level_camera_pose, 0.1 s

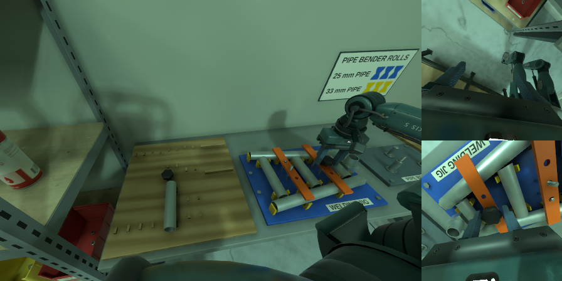R 392 408 379, 0 100 1, -99 0 10, 46. L -454 315 -99, 0 100 0, 88 0 48, 110. Base. Head -24 40. Camera 490, 0 64 77, 100 0 0
R598602345500600501401500510046 L386579225500600500588500548110 B500500500 E500500

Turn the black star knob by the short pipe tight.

R598602345500600501401500483035
